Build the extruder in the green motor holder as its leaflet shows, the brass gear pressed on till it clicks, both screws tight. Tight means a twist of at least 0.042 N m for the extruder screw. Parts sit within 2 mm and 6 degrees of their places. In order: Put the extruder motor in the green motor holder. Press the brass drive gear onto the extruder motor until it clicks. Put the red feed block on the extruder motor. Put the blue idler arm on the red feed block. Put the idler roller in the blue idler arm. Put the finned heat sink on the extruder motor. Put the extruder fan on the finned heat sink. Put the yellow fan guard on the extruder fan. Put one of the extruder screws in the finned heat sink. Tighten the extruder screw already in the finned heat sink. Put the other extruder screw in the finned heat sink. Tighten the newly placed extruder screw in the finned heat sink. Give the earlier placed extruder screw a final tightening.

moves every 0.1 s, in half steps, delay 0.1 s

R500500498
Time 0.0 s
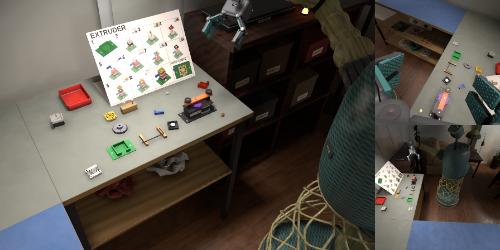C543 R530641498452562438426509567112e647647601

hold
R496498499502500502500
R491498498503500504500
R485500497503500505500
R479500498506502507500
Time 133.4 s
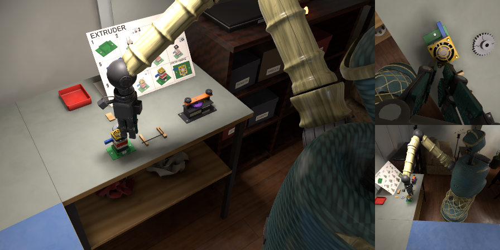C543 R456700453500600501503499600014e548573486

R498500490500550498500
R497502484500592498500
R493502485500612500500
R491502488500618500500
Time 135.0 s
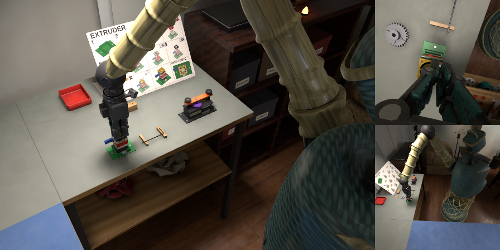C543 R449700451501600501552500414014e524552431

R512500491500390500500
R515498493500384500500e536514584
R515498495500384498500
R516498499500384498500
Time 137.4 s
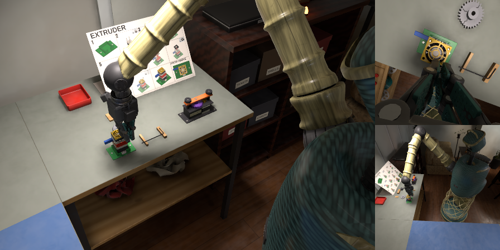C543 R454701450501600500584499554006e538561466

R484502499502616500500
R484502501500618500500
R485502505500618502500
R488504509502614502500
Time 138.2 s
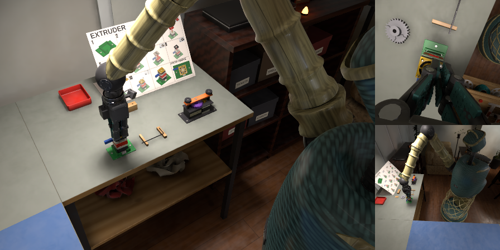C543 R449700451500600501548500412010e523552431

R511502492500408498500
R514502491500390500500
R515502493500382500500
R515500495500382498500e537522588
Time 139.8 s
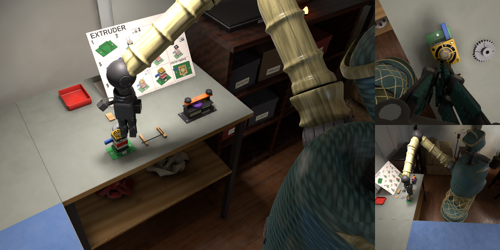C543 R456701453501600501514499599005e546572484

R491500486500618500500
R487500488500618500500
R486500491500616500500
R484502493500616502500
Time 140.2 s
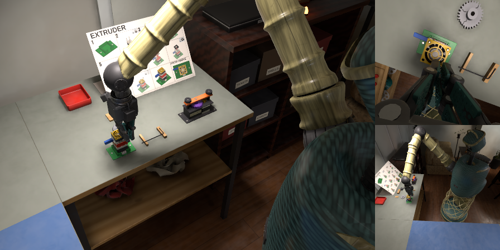C543 R454701450501600501590499544005e536559462

R483502497500616502500
R484502499500616500500
R484502503500616500500
R485504507500614500500
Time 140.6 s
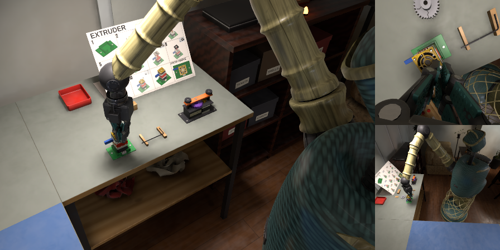C543 R451700450501600500591499459005e528553443

R488504509500602500500
R491504506502578502510
R498502500502514502508
R505502495500448500500
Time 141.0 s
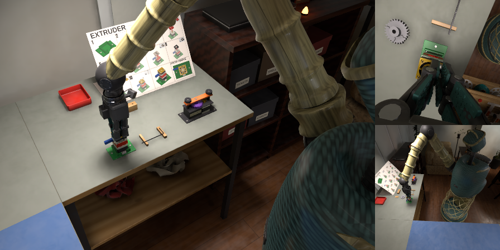C543 R449700451501600501548501412015e524552431

R509502494500408498500
R513502493500390498500
R514502491500382498500
R515502495500382500500
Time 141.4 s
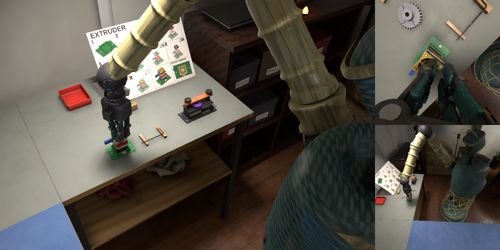C543 R451700449501600501593499463014e531554448

R516500501500382500500e540528592
R517500503500382498500e538536592
R513500505500384498500e538544592
R512500510500384498500e538550592
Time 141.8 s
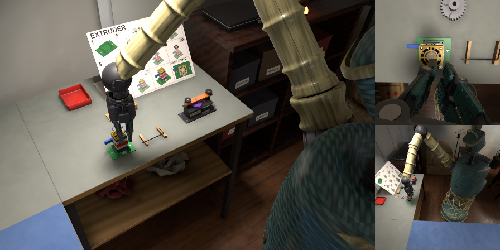C543 R454700449501600501587499550014e539562468

R511500512500384500500e537554588
R509500512500386500500e533554579
R505500513500398498500
R502500510500416498500
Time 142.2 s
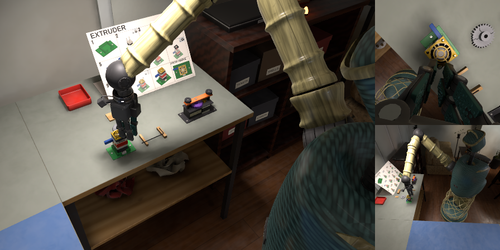C543 R456700452500600501528499596014e545570482

R501500506500452500500
R500500500
R500500498500498500500
hold
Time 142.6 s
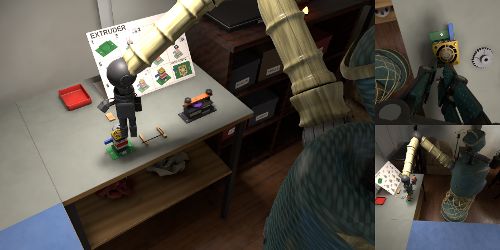C543 R456701454501600501489499599014e548576488

hold
R501500494500536500486
R499500486500572500500
R496502482500596500500
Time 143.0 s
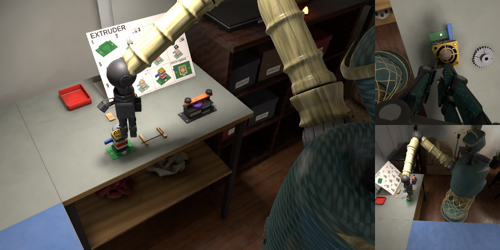C543 R456701453501600501507499600006e546572484

R492500483500610500500
R489502486500616500500
R487502486500616500500
R486502491500616500500
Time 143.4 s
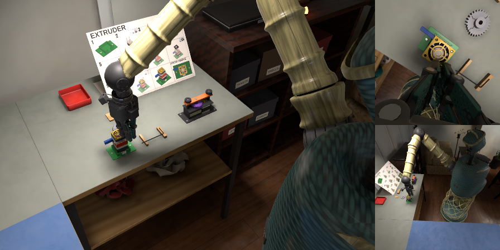C543 R455701450501600501578499563006e539561467

R484502493500616500500
R483502497500616500500
R484504499500618500500
R484504503500618500500
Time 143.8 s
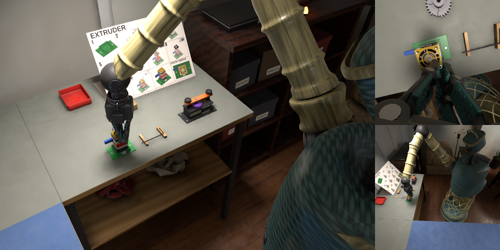C543 R452700449501600500600499491006e532555453

R485504505500614500500
R489504506500602500500
R493504506500578500510
R498504500500516500508
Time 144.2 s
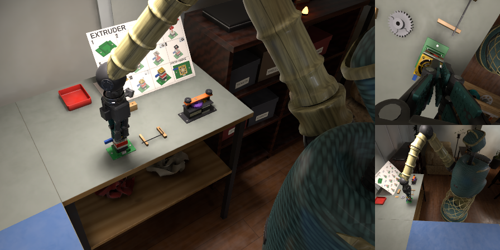C543 R449700451501600500560500420006e525552435

R503502495500450500500
R509502494500408500500
R514502491500388500500
R516502490500382498500
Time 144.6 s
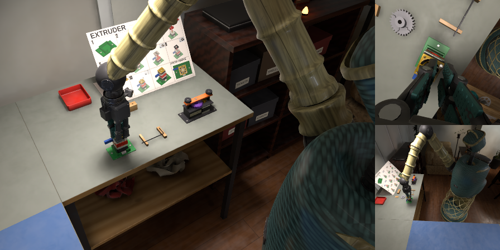C543 R450700450501600501583500444014e529553444

R515502495500382498500
R515500501500382498500
R515500503500382500500
R513500505500384500500
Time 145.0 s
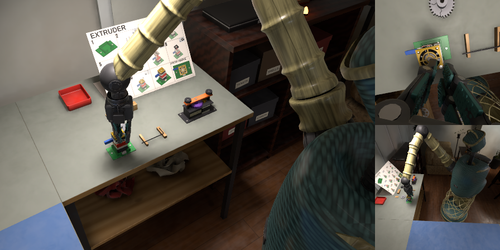C543 R453700449501600501596499529014e537560464

R514500509500384498500
R511502512500384498500
R507502515500386500500
R505502513500398500500
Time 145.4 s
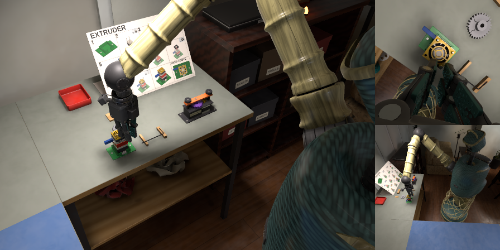C543 R455701451501600501538499592014e545571483

R502500510500422498486
R500500500500486498500
R498502490500552500500
R497502484500592500500
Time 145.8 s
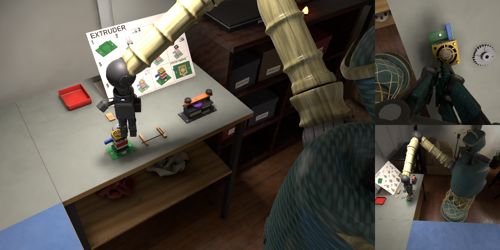C543 R456701453501600501507499600006e546573485

R494502483500610500500
R490504484500618500500
R487504486500618500500
R485504489500618500500
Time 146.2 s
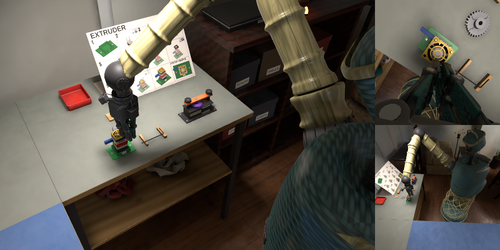C543 R455700450501600501578499563006e539562468

R484504493500618500500
R483504497500616502500
R482506500500616502500
R482506504500618502500
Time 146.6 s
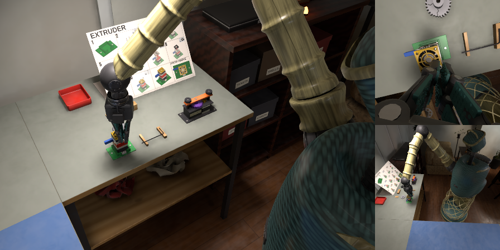C543 R452700449501600501598499481006e531554449

R485506505500616500500
R487506507500604500500
R491506506500578502510
R496504499500514502508
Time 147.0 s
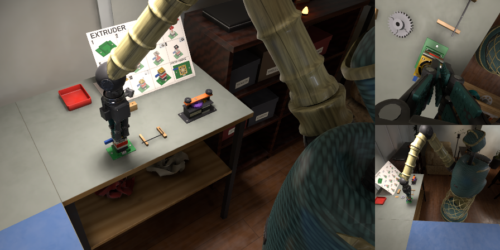C543 R449700451502600501554500416006e524552433

R502502491500450500500
R509502492500410500500
R513502493500390500500
R515502493500384500500
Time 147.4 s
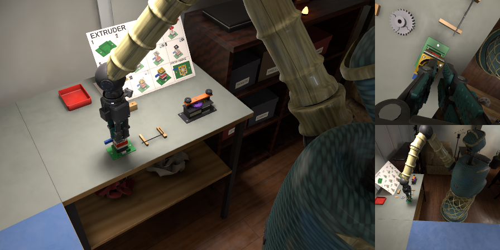C543 R449700450501600501577500436014e527553440

R515502495500382498500
R516500501500382498500
R515500505500384498500
R514500507498384500500
